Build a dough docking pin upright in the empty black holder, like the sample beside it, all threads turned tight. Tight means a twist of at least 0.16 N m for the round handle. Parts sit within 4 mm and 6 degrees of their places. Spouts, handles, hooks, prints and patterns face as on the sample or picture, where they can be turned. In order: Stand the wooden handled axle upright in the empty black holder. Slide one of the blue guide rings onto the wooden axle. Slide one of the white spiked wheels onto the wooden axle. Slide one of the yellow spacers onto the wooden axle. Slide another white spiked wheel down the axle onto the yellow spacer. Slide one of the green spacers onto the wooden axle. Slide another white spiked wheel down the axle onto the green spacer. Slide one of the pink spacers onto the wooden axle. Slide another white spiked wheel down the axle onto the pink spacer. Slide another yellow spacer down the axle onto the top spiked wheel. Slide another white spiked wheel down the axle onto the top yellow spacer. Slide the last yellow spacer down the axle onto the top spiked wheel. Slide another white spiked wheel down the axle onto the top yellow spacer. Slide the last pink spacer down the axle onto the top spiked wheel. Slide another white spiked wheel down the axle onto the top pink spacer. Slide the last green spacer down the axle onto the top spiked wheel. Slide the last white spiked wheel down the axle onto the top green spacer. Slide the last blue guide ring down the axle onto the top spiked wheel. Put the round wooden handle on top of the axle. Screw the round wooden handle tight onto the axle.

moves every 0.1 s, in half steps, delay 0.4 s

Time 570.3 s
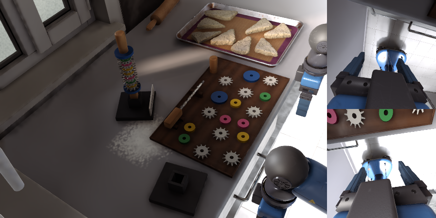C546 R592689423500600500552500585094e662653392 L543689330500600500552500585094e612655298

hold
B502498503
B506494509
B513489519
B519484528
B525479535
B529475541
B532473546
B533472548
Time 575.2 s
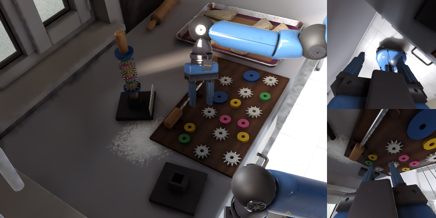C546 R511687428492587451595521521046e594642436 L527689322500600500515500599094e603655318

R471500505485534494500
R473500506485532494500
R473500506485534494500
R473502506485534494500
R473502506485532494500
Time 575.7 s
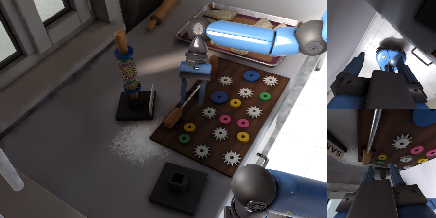C546 R504687429480580444598515487046e592640439 L527689322500600500515500599094e603655318

R473502506485530494500
R478502505488526495500
R486502503492518498500
R492500502495512498500
R496500500
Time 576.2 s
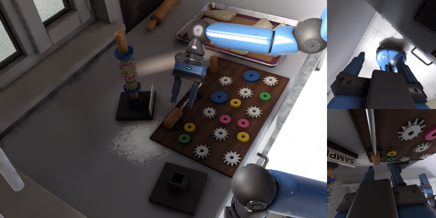C546 R496687430467573441590505456046e592640440 L527689322500600500515500599094e603655318

R498500501500504500500
R498498501500502500500
hold
hold
R502500499
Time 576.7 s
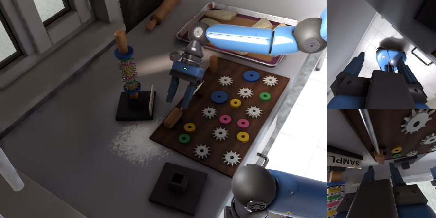C546 R493688431461571441583500444046e591639441 L527689322500600500515500599094e603655318

R502502499
R499516498
R499530498
R499538498
R498538501
R500528500
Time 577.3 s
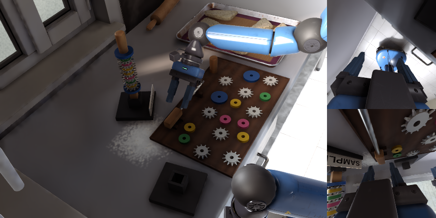C546 R492688431460571442583500444046e592640441 L527689322500600500515500599094e603655318

R501518502
hold
R500502500
hold
R502500499500500500460
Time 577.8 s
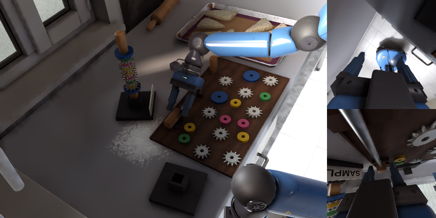C546 R492698431460571442583500444046e590638441 L527689322500600500515500599094e603655318

R502498499500500500460
R500498500500500500460
hold
R500500500500500500468
hold
hold
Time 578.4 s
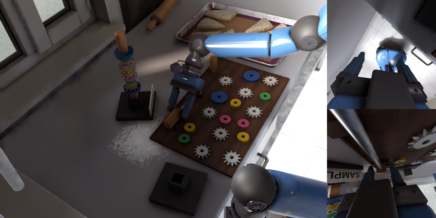C546 R492698431460571442583500444046e590638441 L527689322500600500515500599094e603655318

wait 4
R501478497
R501458493502496503500
R499460487506486510500
R501476481510478517500 L502498499
R501484477512474521500
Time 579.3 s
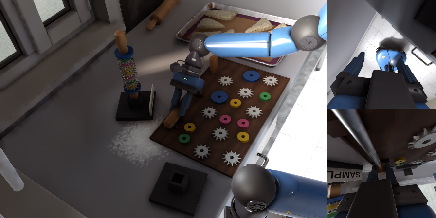C546 R492698431460571442583500444025e589638441 L527689322500600500515500599094e603655318

R500486475514474522500
R498488476514474522500
R500488475512472521500
R500486475512472521500
R500486475512474521500
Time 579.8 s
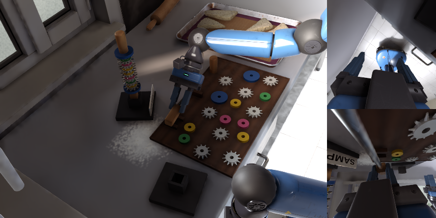C546 R492690427461570441589513457025e591640439 L527689321500600500515500599094e603655318

R501488472512474521500
R501488472512474521500
R500490475514474522500
R500490475514474522500
R500488475512474521500
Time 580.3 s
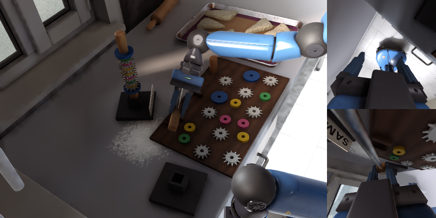C546 R492687420462570439592536484025e592641436 L527689322500600500515500599094e603655318

R500490475512474521500
R502490474512474521500
R502490474512474521500
R500490475513474523500
R500490475514474522500
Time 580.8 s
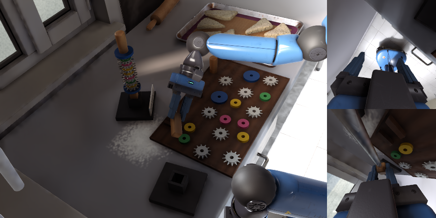C546 R492685413463570439583555512025e592641433 L527689321500600500515500599094e603655318

R501490472513474520500
R499490473512474521500
R500490475512474521500
R500490475513472520500
R500492475514472522500
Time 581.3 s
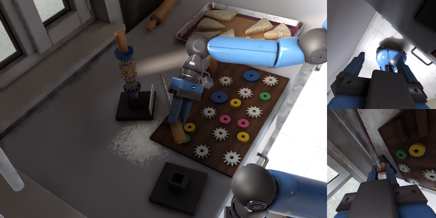C546 R492682405464570438563567539025e592642431 L527689321500600500515500599094e603655318

R502492474513474523500
R502492474510474522500
R501492477510474522500
R501492477510474522500
R500492475510474522500
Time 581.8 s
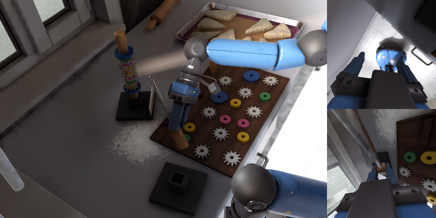C546 R491680398466571438536571561025e591641428 L527689321500600500515500599094e603655318

R498492476510474522500
R501492477510474522500
R501492477511474524500
R500492475511474524500
R501492477512474521500
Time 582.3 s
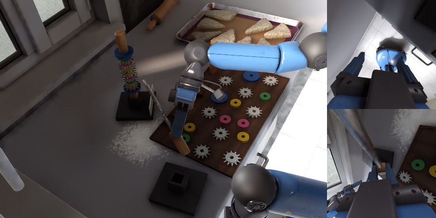C546 R492678391467570437503568573025e591641425 L527689322500600500515500599094e603655318

R501492477512474521500
R500494475510474522500
R500494475510474522500
R501494477511472524500
R501494477511472524500
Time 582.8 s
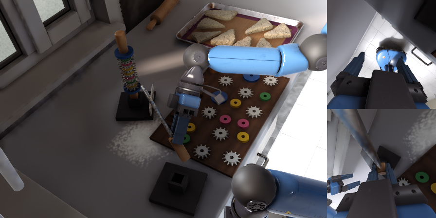C546 R491677384468570436470557577025e590640423 L527689321500600500515500599094e603655318

R501494477510474522500
R501496477510474522500
R500496475510474522500
R500494475510474522500
R501494477511474524500
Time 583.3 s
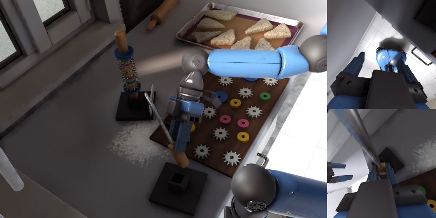C546 R491675378470570435440539570025e589639420 L527689321500600500515500599094e603655318

R501494477512474521500
R501494477511476519500
R501496481508480518500
R500500488506484515500
R501500493505490509500
